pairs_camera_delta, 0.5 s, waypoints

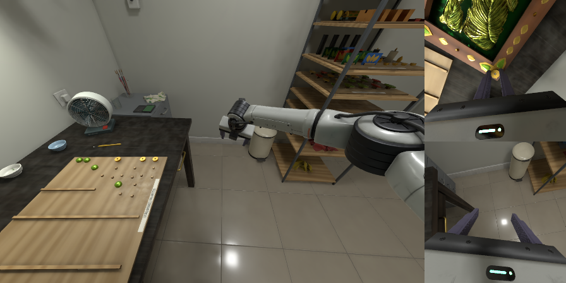R 104 -9 685, 7 31 95, 93 33 -17, 96. L -818 367 291, 0 76 65, -79 40 -46, 23. Base. Camera 526, 0 -76 -65

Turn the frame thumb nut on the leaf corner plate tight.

L: position x=+0 y=+0 z=+0 rotation rx=+0.1 ry=+32.1 rz=+28.0 grip=-23 | base forward=+0 left=+0 turn_left=+0.0
